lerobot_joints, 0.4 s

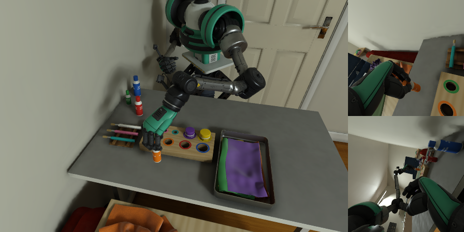R joints -15 38 -36 130 139 -35 -6, 216 54 165, -39 78 48, 85 51 -14, 18, tips 15 30 125, 21 63 125, 4 63 125, -13 63 121, -28 66 110. L joints 19 62 9 91 55 -74 7, 518 535 126, 0 1 -100, -98 -20 0, 7, tips 15 -35 124, 21 -55 125, 3 -60 125, -13 -52 122, -28 -54 109. Torso joints 246. Base. Camera 685 1016 630, -35 -71 -61, -90 43 1
{"right_j1.pos": -14.9, "right_j2.pos": 38.5, "right_j3.pos": -36.3, "right_j4.pos": 129.6, "right_j5.pos": 139.3, "right_j6.pos": -34.7, "right_j7.pos": -6.3, "right_grip.pos": 19, "right_thumb_x.pos": 15.0, "right_thumb_y.pos": 30.1, "right_thumb_z.pos": 124.6, "right_index_x.pos": 20.9, "right_index_y.pos": 63.4, "right_index_z.pos": 125.0, "right_middle_x.pos": 4.2, "right_middle_y.pos": 62.8, "right_middle_z.pos": 125.2, "right_ring_x.pos": -12.6, "right_ring_y.pos": 63.3, "right_ring_z.pos": 121.3, "right_little_x.pos": -27.6, "right_little_y.pos": 65.9, "right_little_z.pos": 109.5, "left_j1.pos": 19.3, "left_j2.pos": 61.7, "left_j3.pos": 9.1, "left_j4.pos": 90.8, "left_j5.pos": 55.5, "left_j6.pos": -73.9, "left_j7.pos": 7.4, "left_grip.pos": 8, "left_thumb_x.pos": 15.5, "left_thumb_y.pos": -35.3, "left_thumb_z.pos": 123.6, "left_index_x.pos": 21.2, "left_index_y.pos": -55.0, "left_index_z.pos": 125.3, "left_middle_x.pos": 3.5, "left_middle_y.pos": -60.3, "left_middle_z.pos": 125.5, "left_ring_x.pos": -12.8, "left_ring_y.pos": -52.5, "left_ring_z.pos": 122.0, "left_little_x.pos": -27.8, "left_little_y.pos": -53.7, "left_little_z.pos": 109.0, "t1.pos": 245.5, "forward.pos": 0.0, "left.pos": 0.0, "turn_left.pos": 0.0}

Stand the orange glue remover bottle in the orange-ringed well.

{"right_j1.pos": -14.9, "right_j2.pos": 38.5, "right_j3.pos": -36.3, "right_j4.pos": 129.6, "right_j5.pos": 139.3, "right_j6.pos": -34.7, "right_j7.pos": -6.3, "right_grip.pos": 19, "right_thumb_x.pos": 15.0, "right_thumb_y.pos": 30.2, "right_thumb_z.pos": 124.6, "right_index_x.pos": 21.3, "right_index_y.pos": 63.8, "right_index_z.pos": 125.1, "right_middle_x.pos": 4.2, "right_middle_y.pos": 62.8, "right_middle_z.pos": 125.2, "right_ring_x.pos": -12.6, "right_ring_y.pos": 62.7, "right_ring_z.pos": 121.3, "right_little_x.pos": -28.0, "right_little_y.pos": 65.1, "right_little_z.pos": 109.5, "left_j1.pos": 7.0, "left_j2.pos": 60.8, "left_j3.pos": 21.1, "left_j4.pos": 103.6, "left_j5.pos": 54.7, "left_j6.pos": -77.9, "left_j7.pos": 12.5, "left_grip.pos": 0, "left_thumb_x.pos": 15.5, "left_thumb_y.pos": -46.8, "left_thumb_z.pos": 120.1, "left_index_x.pos": 20.5, "left_index_y.pos": -49.1, "left_index_z.pos": 123.2, "left_middle_x.pos": 4.4, "left_middle_y.pos": -53.8, "left_middle_z.pos": 122.5, "left_ring_x.pos": -12.8, "left_ring_y.pos": -53.1, "left_ring_z.pos": 122.0, "left_little_x.pos": -27.8, "left_little_y.pos": -54.3, "left_little_z.pos": 109.0, "t1.pos": 245.5, "forward.pos": 0.0, "left.pos": 0.0, "turn_left.pos": 0.0}
